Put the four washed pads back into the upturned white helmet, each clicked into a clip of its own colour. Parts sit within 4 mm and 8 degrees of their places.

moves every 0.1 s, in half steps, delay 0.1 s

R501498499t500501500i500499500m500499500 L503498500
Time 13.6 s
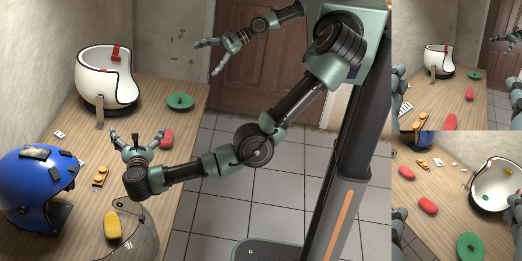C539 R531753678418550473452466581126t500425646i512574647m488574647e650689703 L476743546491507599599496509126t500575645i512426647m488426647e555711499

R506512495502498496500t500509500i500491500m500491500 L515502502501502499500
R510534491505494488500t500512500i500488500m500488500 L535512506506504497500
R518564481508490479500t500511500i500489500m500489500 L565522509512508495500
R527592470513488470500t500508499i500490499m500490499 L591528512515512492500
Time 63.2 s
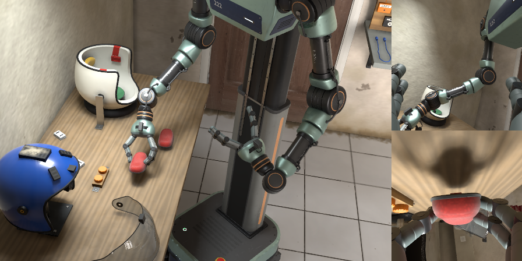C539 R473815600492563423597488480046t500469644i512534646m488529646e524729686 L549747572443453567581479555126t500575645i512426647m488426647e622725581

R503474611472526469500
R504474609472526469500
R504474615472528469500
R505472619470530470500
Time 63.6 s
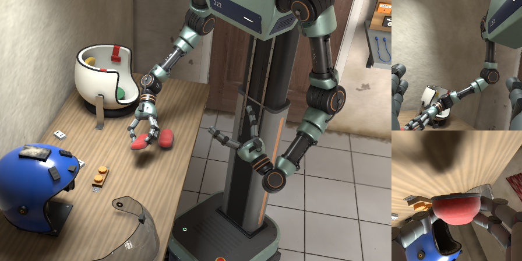C539 R473810622490549414587462468046t500469644i512534646m488529646e524724705 L549747572443453567581479555126t500575645i512426647m488426647e622725581

R502472619470532470500
R501472620468534470500
R499470622468536470500
R495468617466538471500
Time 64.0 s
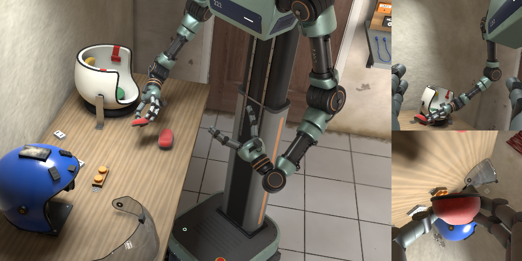C539 R473804648479534408567437461046t500469644i512534646m488529646e524717719 L549747573443453567581479555126t500575645i512426647m488426647e622725581

R491468618465542473500
R484470614463542474500
R474470612462544473500
R458472597460544474500
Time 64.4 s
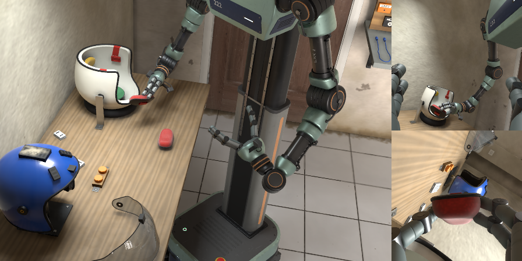C539 R471797673458518411540416464046t500469644i512534646m488529646e524713725 L549747573443453567581479555126t500575645i512426647m488426647e622725581

R439476579457544474500
R419478557455542474500
R404484528453540475500
R398490506456536478500
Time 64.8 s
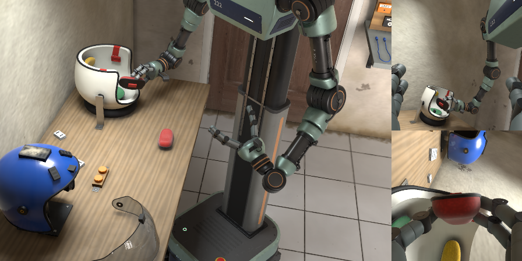C539 R458791691434503425514402483046t500469644i512534646m488529646e520715723 L549747573443453567581479555126t500575645i512426647m488426647e622725581

R414496491467528484500
R445498487479518492500t500529490i500472492m500480495
R475498490489508497500
hold
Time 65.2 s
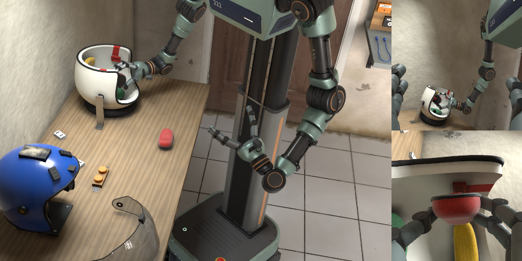C539 R440790691421495439501400507046t500469644i512534646m488529646e514719717 L549747572442453567581479555126t500575645i512426647m488426647e622725581

hold
hold
hold
hold
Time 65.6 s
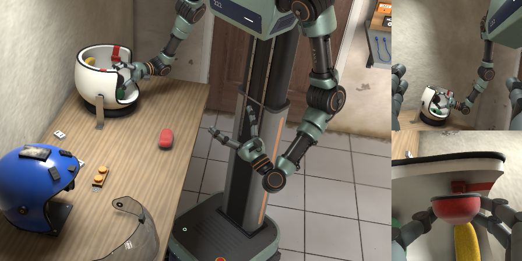C539 R439790691420494440501400509046t500469644i512534646m488529646e514719716 L549747573443453567581479555126t500575645i512426647m488426647e622725581

R501500499
hold
hold
R489496494496508498500
R477496489490516498500
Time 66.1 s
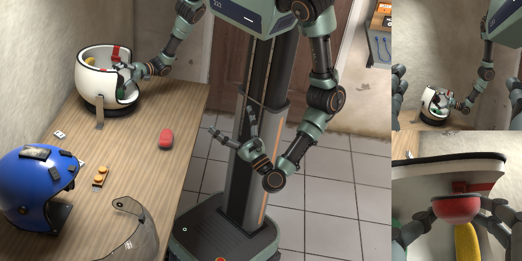C539 R439790691420494440501400508046t500469644i512534646m488529646e514719716 L549747572443453567581479555126t500575645i512426647m488426647e622725581

R474496483489516499500
R477496483492510500500
R485496484496504498500
R492496485
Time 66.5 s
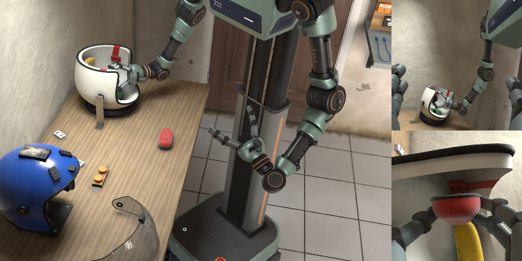C539 R434789688415492449501401515046t500469644i512534646m488529646e514721713 L549747572443453567581479555126t500575645i512426647m488426647e622725581

R498496486
R499496484
R498496480
R496496474
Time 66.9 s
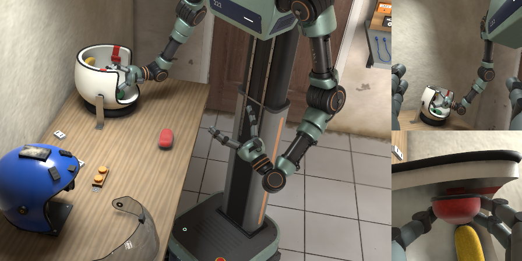C539 R433789685414492449500401516046t500469644i512534646m488529646e515721713 L549747573443453567581479555126t500575645i512426647m488426647e622725581

R494494470
R494494470t500530489i500473493m500479494
R494494473
R497494479
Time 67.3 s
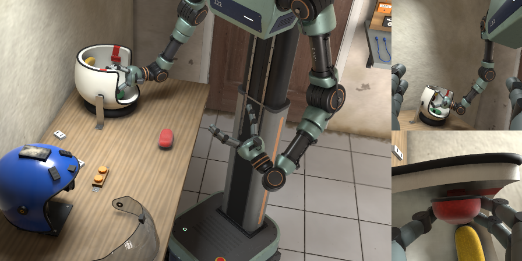C539 R433789685414492450500401516046t500469644i512534646m488530646e516721714 L549747574443453567581479555126t500575645i512426647m488426647e622725581

R498496489
R499498499
R501498504
R501498507
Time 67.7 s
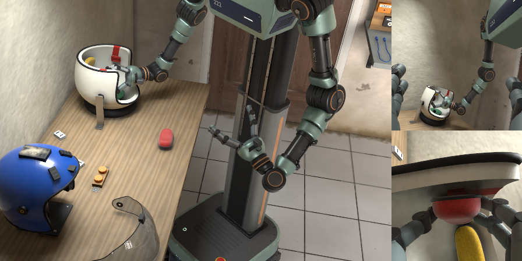C539 R433789685414492449500401516046t500469644i512534646m488529646e515721713 L549747573442453567581479555126t500575645i512426647m488426647e622725581

R501500507
hold
hold
Rt500523493i500479495m500484496
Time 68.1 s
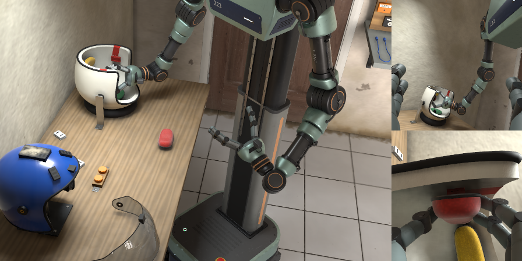C539 R433789685414491449500401516045t500469644i512534646m488529646e514721713 L549747572442453567581479555126t500575645i512426647m488426647e622725581

R500500506t500508498i500493499m500495499
R504500507t500499500i500501500m500501500
R511500512t500498500i500502500m500502500
R516502515t500497500i500503500m500503500
R523500514t500496500i500504500m500505500
